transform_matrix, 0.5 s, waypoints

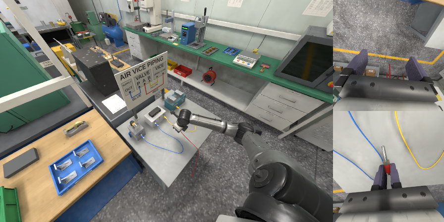R 434 -417 952, 15 1 -99, 0 -100 -1, 12. L 403 331 1332, 0 0 -100, 0 -100 0, 94. Base. Camera 213 -56 1651, 44 -47 -77, -73 -69 0
right matrix: 0.988 0.000 0.154 0.434 -0.001 -1.000 0.007 -0.417 0.154 -0.008 -0.988 0.952; gripper: 0.012
left matrix: 1.000 0.000 0.000 0.403 0.000 -1.000 0.001 0.331 0.000 -0.001 -1.000 1.332; gripper: 0.094
base: 0.000 0.000 0.000

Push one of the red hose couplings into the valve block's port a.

right matrix: 0.987 -0.002 0.161 0.530 -0.003 -1.000 0.003 -0.400 0.161 -0.004 -0.987 0.919; gripper: 0.001
left matrix: 1.000 0.000 0.000 0.403 0.000 -1.000 0.000 0.331 0.000 0.000 -1.000 1.332
